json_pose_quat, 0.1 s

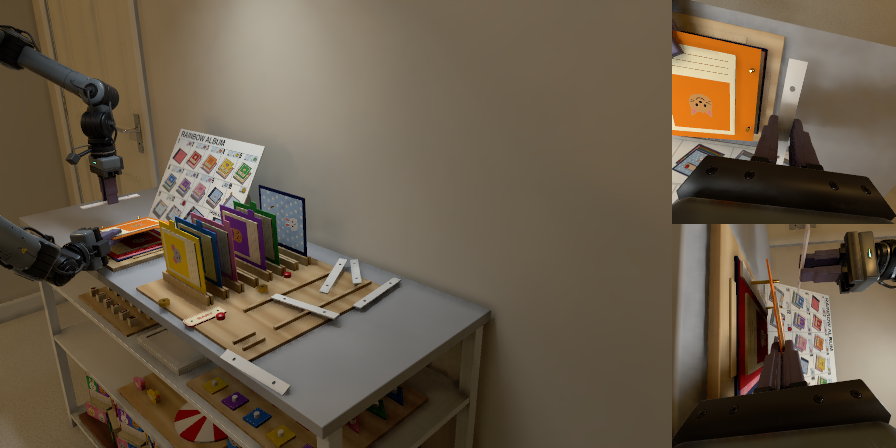R 346 -7 65, 88 48 -1, -5 11 99, 6. L 416 157 114, 0 0 -100, 1 100 0, 19. Base. Camera -184 -1316 555, 67 66 -34, 70 -72 -1
{"right": {"position": [0.346, -0.007, 0.065], "rotation": [0.396, 0.325, 0.633, 0.581], "gripper": 0.006}, "left": {"position": [0.416, 0.157, 0.114], "rotation": [0.001, 0.006, 1.000, -0.001], "gripper": 0.019}, "base": [0.000, 0.000, 0.000]}

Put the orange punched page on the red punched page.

{"right": {"position": [0.346, -0.007, 0.063], "rotation": [0.397, 0.323, 0.637, 0.577], "gripper": 0.000}, "left": {"gripper": 0.014}}
